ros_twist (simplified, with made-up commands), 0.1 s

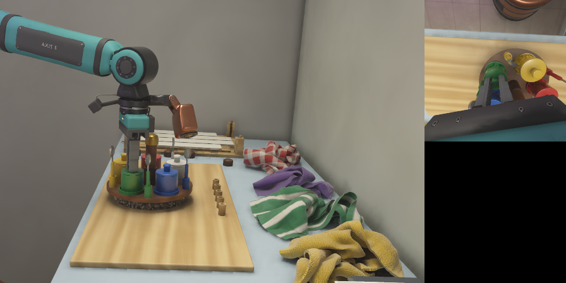R 638 -175 111, 1 0 -100, -34 94 0, 17. Camera 797 -1296 428, 2 98 -22, 100 0 7

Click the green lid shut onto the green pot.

twist: {linear: {x: 0.000, y: 0.006, z: 0.035}, angular: {x: 0.00, y: 0.00, z: 0.00}}
gripper: {position: 0.000}
